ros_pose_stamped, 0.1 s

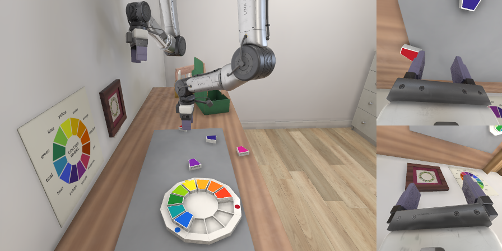R 260 -88 368, 22 18 -96, 15 96 22, 94. L 119 35 77, 0 0 -100, 67 74 0, 58. Base. Camera 603 768 514, -49 -74 -45, -82 57 -4
right_pose: {position: {x: 0.2595, y: -0.0884, z: 0.3678}, orientation: {x: 0.088, y: 0.985, z: 0.103, w: 0.105}}
right_gripper: {position: 0.0940}
left_pose: {position: {x: 0.1185, y: 0.0347, z: 0.0770}, orientation: {x: 0.359, y: 0.933, z: -0.001, w: 0.003}}
left_gripper: {position: 0.0585}
base: {forward: 0.0000, left: 0.0000, turn_left: 0.000}

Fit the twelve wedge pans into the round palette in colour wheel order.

right_pose: {position: {x: 0.2595, y: -0.0885, z: 0.3679}, orientation: {x: 0.088, y: 0.985, z: 0.103, w: 0.105}}
left_pose: {position: {x: 0.1015, y: -0.0131, z: 0.0740}, orientation: {x: 0.474, y: 0.880, z: -0.001, w: 0.003}}
base: {forward: 0.0001, left: 0.0000, turn_left: 0.000}
